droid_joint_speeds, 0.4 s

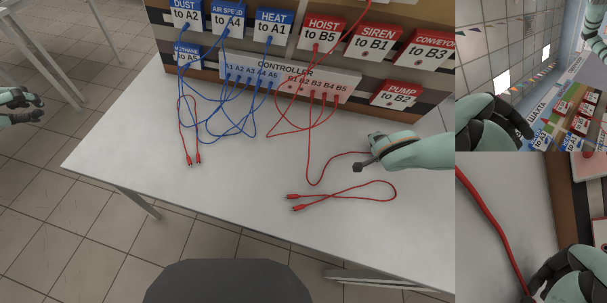R joints 94 85 -121 117 44 -73 105, 477 -444 1, -5 -50 -87, 99 -11 1, 0, tips 15 31 90, 16 46 91, 5 36 62. L joints -6 67 28 116 -40 62 70, 413 307 261, 54 -67 -51, 3 62 -79, 6, tips 15 -26 90, 15 -53 92, 6 -36 62. Torso joints 180. Base. Head 0 46. Camera 176 1 502, 53 0 -85, 0 -100 0

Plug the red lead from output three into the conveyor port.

[0.15, 0.17, 0.04, 0.13, 0.16, -0.05, -0.18, 1.00, 0.000, 0.010, -0.006, 0.002, -0.010, -0.005, 0.000, 0.000, -0.007, -0.01, 0.00, 0.01, 0.00, 0.00, 0.00, 0.00, 0.91, 0.000, 0.000, 0.000, 0.000, 0.000, 0.000, 0.000, 0.000, 0.000, 0.000, 0.000, 0.000, 0.000, 0.00, 0.00]
